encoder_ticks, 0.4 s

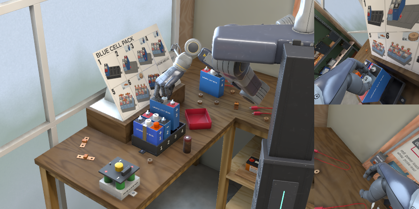R joints -8 54 -30 76 -1 -97 44, 602 -18 231, 0 0 -100, 98 -19 0, 34, tips 15 22 125, 24 72 125, 7 72 125, -10 40 66, -22 39 60. L joints -27 45 79 123 -78 -91 38, 228 453 189, 0 0 -100, 60 -80 0, 14, tips 14 -33 124, 24 -60 125, 5 -64 125, -10 -43 56, -22 -42 51. Torso joints 632. Base. Camera -1276 242 1085, 84 14 -52, 17 -99 1
1954,2668,1708,2908,2038,939,2543,34,15,22,125,24,72,125,7,72,125,-10,40,66,-22,39,60,1745,2566,2949,3449,1156,1008,2480,14,14,-33,124,24,-60,125,5,-64,125,-10,-43,56,-22,-42,51,632,0,0,2048

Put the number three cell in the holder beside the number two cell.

1955,2666,1708,2909,2037,939,2543,34,15,22,125,24,71,125,7,71,125,-10,40,66,-21,39,60,1752,2559,2962,3442,1166,1014,2490,0,16,-59,114,21,-49,121,6,-47,117,-10,-43,56,-22,-42,51,632,0,0,2048
